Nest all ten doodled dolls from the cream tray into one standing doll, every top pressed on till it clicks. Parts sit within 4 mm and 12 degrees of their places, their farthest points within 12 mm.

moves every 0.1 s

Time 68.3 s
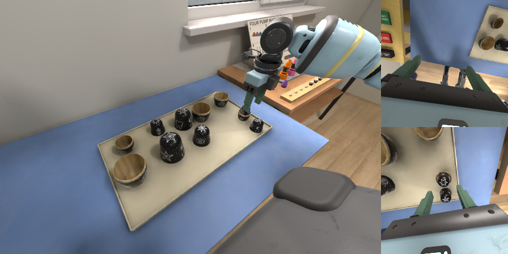C545 R556581356499600501578500562058e619538313 L420522253500600501583500556110e387503194 E466545

R515506474
R513509478
R509507485
R505503492
R502501497
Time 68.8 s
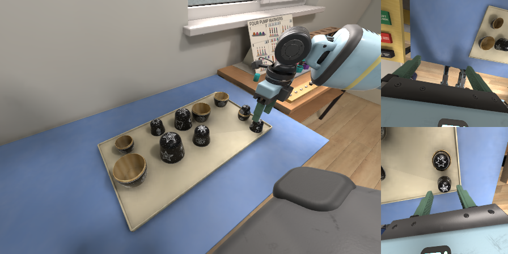C545 R561584347499600501578501562058e627539306 L420522253500600501583500556110e387503194 E466545

hold
hold
R500507500
R500515500
R500524500
R500529500
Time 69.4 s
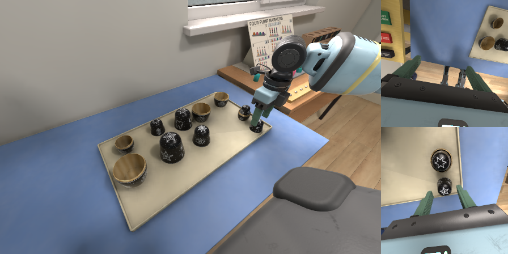C545 R561590347499600500578501562058e627540305 L420522253500600501583500556110e387503194 E466545

R500524500
R500516500
R500508500
hold
hold
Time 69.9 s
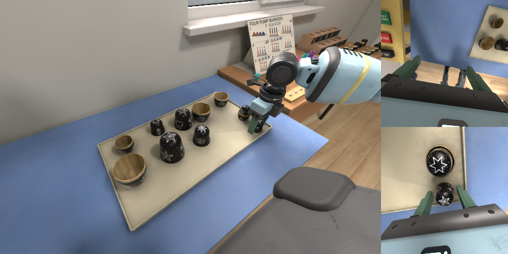C545 R561598347499600500578501562058e627541305 L420522253500600501583500556110e387503194 E466545

R500500500500500500475
hold
hold
hold
hold
hold
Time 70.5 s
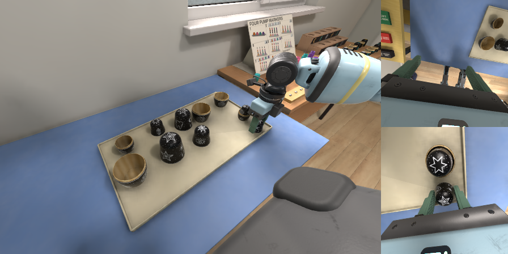C545 R561598347499600500578501562044e627541305 L420522253500600501583500556110e387503194 E466545

R500493501
R500485501
R498474502
R496466505
R493467512
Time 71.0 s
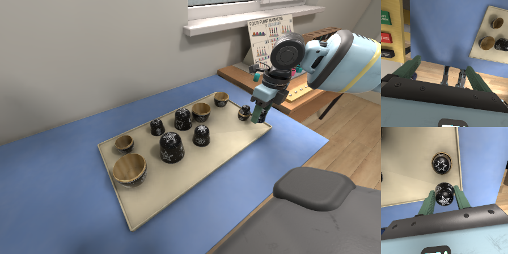C545 R560585349499600501578501562044e626540306 L420522253500600501583500556110e387503194 E466545

R490475518e485492515
R486486523e482491518
R485494525
R488499520
R493500512
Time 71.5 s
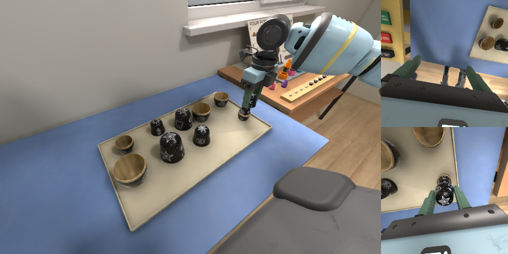C545 R553580360499600500578501562044e617537315 L420522253500600501583500556110e387503194 E466545

R497500505
hold
hold
R500504500501499501500
R500508500503499502500
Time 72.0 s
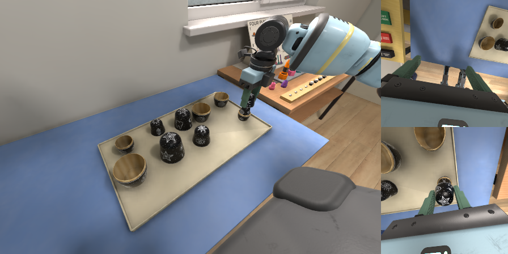C545 R553581361498600502578500563044e616537315 L420522253500600501583500556110e387503194 E466545

R501510499505500504500
R501511498506500505500
R501513499505500505500
R501514500503500503500
R501513500
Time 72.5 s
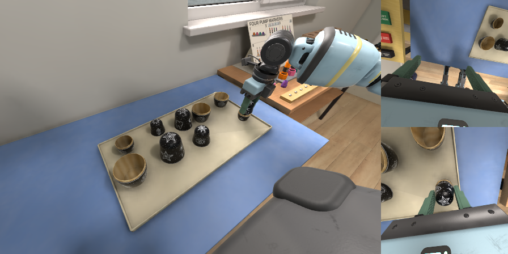C545 R553588361491599510578501563044e621539311 L420522253500600501583500556110e387503194 E466545

R499509500
R498505501
R498503503498500498500
R499502502494500495500
R499502500492500493500
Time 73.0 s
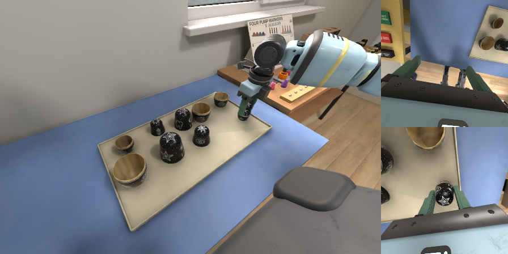C545 R552591361496600504578501563044e619540313 L420522253500600501583500556110e387503194 E466545

R500503499494500495500
R501505500
R501506500
R501507500
hold
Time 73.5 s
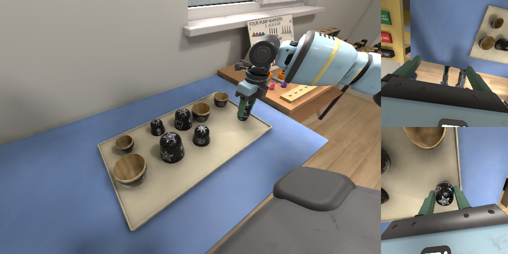C545 R552591362499600501578500563044e616540316 L420522253500600501583499556110e387503194 E466545

hold
R501501500
R500495499
R498485499
R494477498
R486473495e492489506
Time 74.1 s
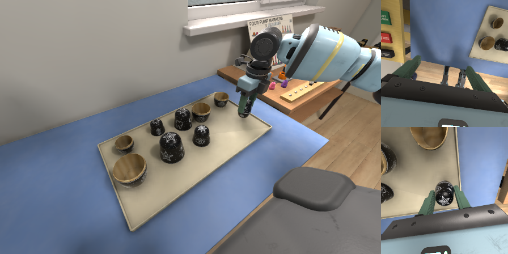C545 R551585361499600500578501563044e615539316 L420522253500600501583500556110e387503194 E466545

R477471492
R467474488
R458480485
R454486483
R452492483
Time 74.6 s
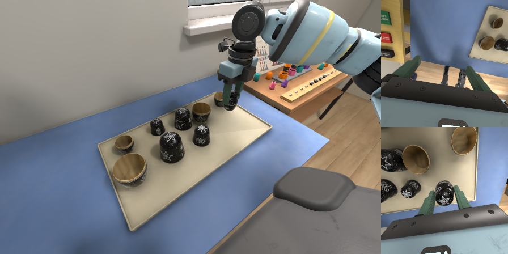C545 R532573354499600501578500563044e603533323 L420522253500600501583500556110e387503194 E466545

R452496482e465490514
R452499482
R451501482
R451503482
R451504483
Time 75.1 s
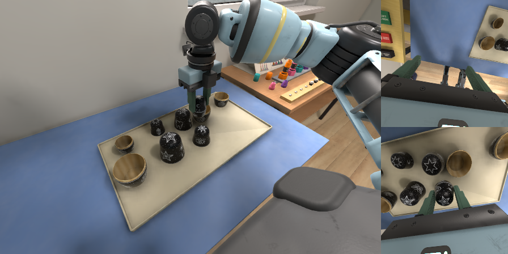C545 R505572343500600500578500563044e581530330 L420522253500600501583500556110e387503194 E466545

R452504483e457497505
R452505482e457495502
R452505482
R451505482
R451505483
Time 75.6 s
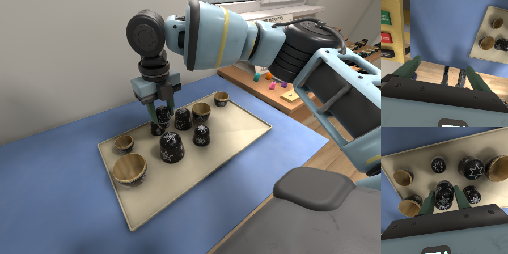C545 R478575334500600500578500563044e556528331 L420522253500600501583500556110e387503194 E466545

R452505482e454500491
R453504483e456499488
R458504485e461501487
R466504487e466500487
R476502491
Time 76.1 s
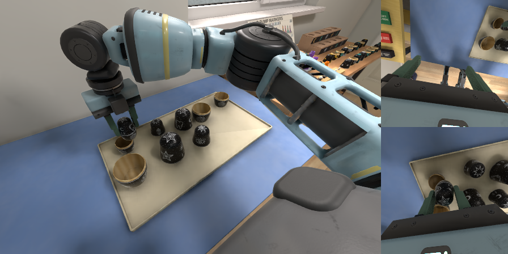C545 R454578325500600500578500563044e532529325 L420522253500600501583500556110e387503194 E466545

R486501495
R494501498
hold
R500500500
hold
R500501500
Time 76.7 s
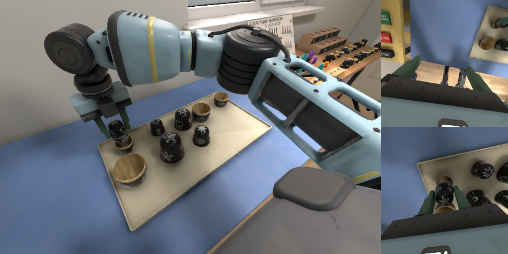C545 R450578323499600501578500563044e528529323 L420522253500600501583500556110e387504194 E466545

R500505500
R500509500
R501515501
R500518501501500500500
R500516500
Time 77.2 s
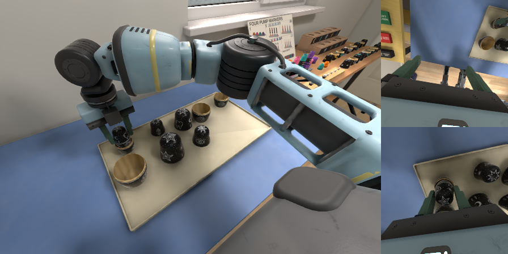C545 R450585324499600501578500563044e528533324 L420522253500600501583500556110e387503194 E466545

R500512499
R500508500
R500506500
hold
R500501500
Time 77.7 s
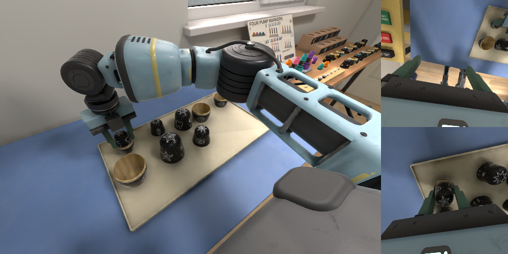C545 R450589324499600501578500563044e528535324 L420522253500600501583500556110e387504194 E466545

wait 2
R500500500500500499510
hold
R500500500500500500500
hold
R500497500
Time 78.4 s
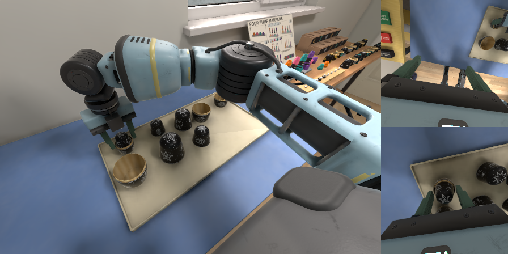C545 R450589324500600501578499563054e528535324 L420522253500600501583500556110e387504194 E466545

R500490500
R501481501500500500511
R503473503e501483499
R508473508
R517481516
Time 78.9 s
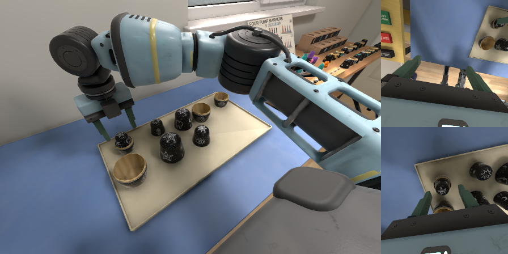C545 R452578325500600502578499563065e530529324 L420522253500600501583500556110e387504194 E466545

R525494524
R531505530
R533512531
R529512527e528506509
R521509520500500501500e521503506
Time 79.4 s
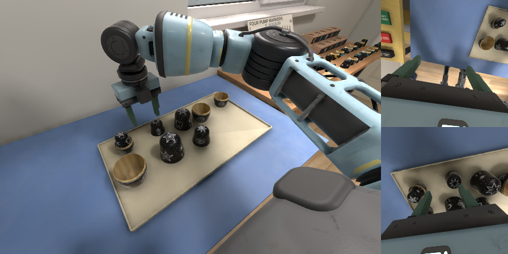C545 R468580340500600501578500563065e545531330 L420522253500600501583500556110e387503194 E466545

R514506513e514503504
R508503507e507501502
hold
hold
R500500500
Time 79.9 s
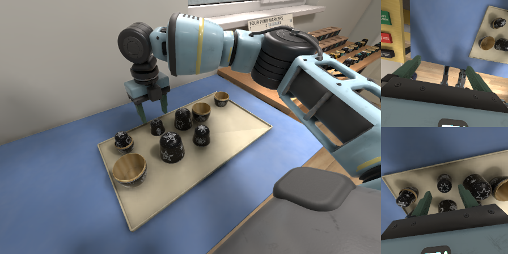C545 R472581344499600501578500563065e549531331 L420522253500600501583500556110e387503194 E466545

hold
R500503500
R500507500
R500514500
R500522500
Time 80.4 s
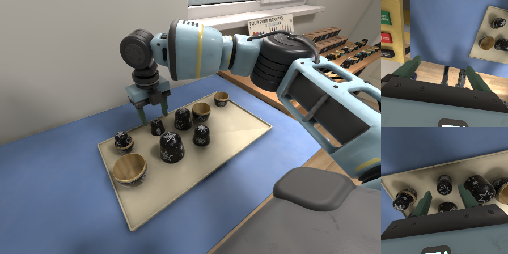C545 R472586344499600501578500563065e549533331 L420522253500600501583500556110e387503194 E466545

R500527500
R500526500
R500521500
R500514500
R500507500
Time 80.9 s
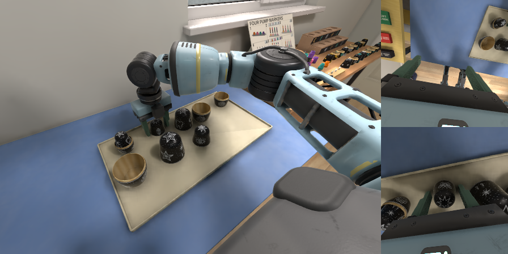C545 R472597344499600501578500563065e549539331 L420522253500600501583500556110e387503194 E466545

R500503500
hold
hold
R500500500499500500475
hold
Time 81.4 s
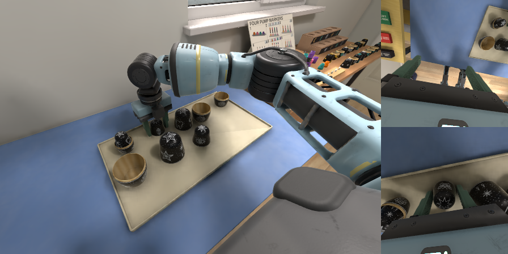C545 R472597344499600500578501563053e549540331 L420522253500600501583500556110e387503194 E466545

hold
hold
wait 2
R500493500
R499485499e500488499
R497472497
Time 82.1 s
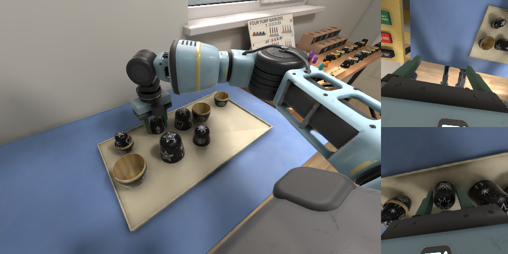C545 R472595344499600500578501563052e549538331 L420522253500600501583500556110e387503194 E466545

R494463495
R488463489
R480467482
R473479474
R468491470e469491489
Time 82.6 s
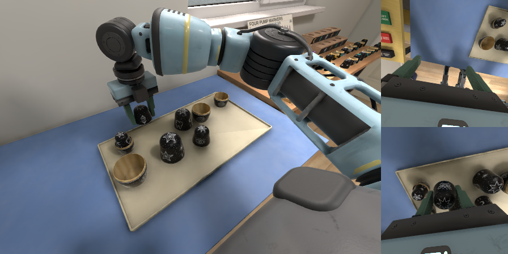C545 R463577336499600500578501563052e541530328 L420522253500600501583500556110e387504194 E466545

R469497471
R474499475
R482500483
R489501490
R495501495
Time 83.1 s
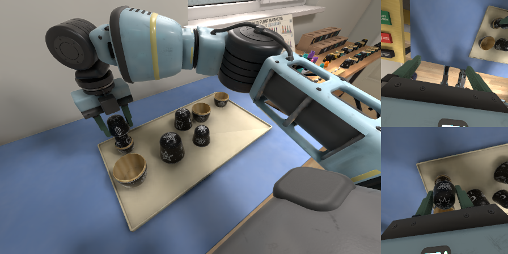C545 R451577324499600500578501563052e529529323 L420522253500600501583500556110e387503194 E466545

hold
R500500500
hold
R500501500
R500504500501500501500
R501509500502500502500
R501512499504500503500
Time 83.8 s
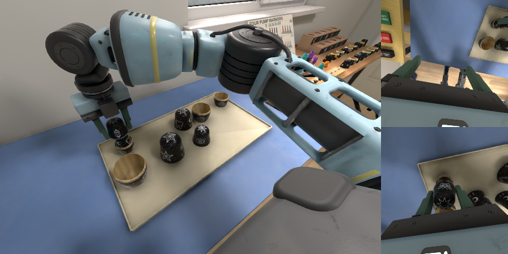C545 R450579323497600502578501563052e529530324 L420522253500600501583500556110e387503194 E466545

R501514499506500505500
R501516499505500504500
R501517499503500502500
R500514500
R500510500e500501500
